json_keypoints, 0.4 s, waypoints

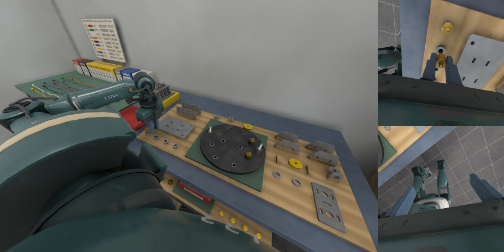R 303 -180 344, 0 0 -100, 0 -100 0, 110. L 247 486 71, -1 -1 -100, 94 35 -1, 19. Base. Head 49 40. Camera 85 64 443, 50 58 -64, 76 -65 0
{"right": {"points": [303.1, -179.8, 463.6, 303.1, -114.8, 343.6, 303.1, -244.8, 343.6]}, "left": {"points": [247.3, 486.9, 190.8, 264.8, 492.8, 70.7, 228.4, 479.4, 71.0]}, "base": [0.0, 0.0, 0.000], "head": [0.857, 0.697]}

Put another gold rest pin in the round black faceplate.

{"right": {"points": [303.1, -179.9, 463.6, 303.1, -114.8, 343.6, 303.1, -244.8, 343.6]}, "left": {"points": [354.8, 404.2, 227.6, 368.0, 408.6, 107.5, 340.1, 398.2, 107.7]}, "base": [-0.1, 0.0, 0.000]}
